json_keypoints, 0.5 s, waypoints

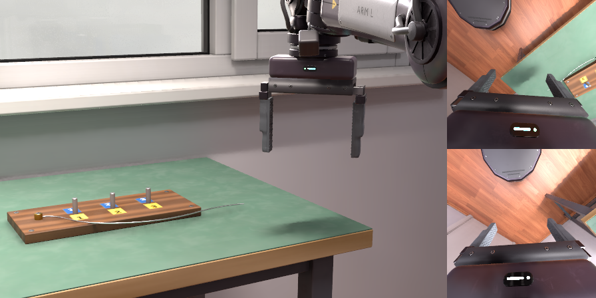R 371 58 958, 0 0 -100, 0 100 0, 110. L 361 395 960, 0 0 -100, 0 100 0, 110. Camera -555 250 1154, 94 27 -21, 28 -96 0
{"right": {"points": [371.3, 58.0, 1078.3, 371.2, -7.2, 958.3, 371.2, 122.8, 958.2]}, "left": {"points": [361.5, 394.9, 1080.4, 361.4, 459.8, 960.3, 361.4, 329.8, 960.4]}}

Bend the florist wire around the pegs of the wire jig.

{"left": {"points": [371.1, 431.9, 1072.2, 376.6, 476.3, 952.1, 364.8, 387.1, 952.3]}}
